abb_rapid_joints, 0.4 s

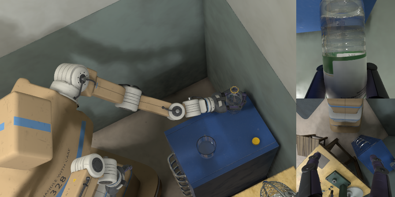R joints 127 -11 -98 98 -70 31 113, 284 13 338, 0 0 -100, 0 100 0, 126, tips 0 -74 146, 0 74 147. L joints 24 14 -2 47 26 -3 -68, 573 554 91, 78 56 -27, -58 81 0, 0, tips 0 9 143, 0 -2 137. Torso joints 430. Camera 685 -157 1810, -27 31 -91, 93 34 -15
T_ROB_R: MoveAbsJ [126.9,-10.9,-97.8,98.5,-69.7,31.1,112.6], vmax, fine, tool0;
T_ROB_R: g_MoveTo 126.1;
T_ROB_R: Set_thumb [0.0,-74.4,146.1];
T_ROB_R: Set_index [0.0,73.6,146.7];
T_ROB_L: MoveAbsJ [23.6,13.7,-1.8,47.1,26.1,-3.1,-67.6], vmax, fine, tool0;
T_ROB_L: g_MoveTo 0.0;
T_ROB_L: Set_thumb [0.0,8.6,143.0];
T_ROB_L: Set_index [0.0,-1.6,136.9];
Set_torso [430.3];

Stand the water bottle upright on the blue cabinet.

T_ROB_R: MoveAbsJ [126.9,-10.9,-97.8,98.4,-69.7,31.2,112.6], vmax, fine, tool0;
T_ROB_L: MoveAbsJ [24.4,13.4,-1.9,44.8,26.0,-1.9,-67.4], vmax, fine, tool0;
T_ROB_L: Set_thumb [0.0,-11.2,132.7];
T_ROB_L: Set_index [0.0,23.4,116.1];
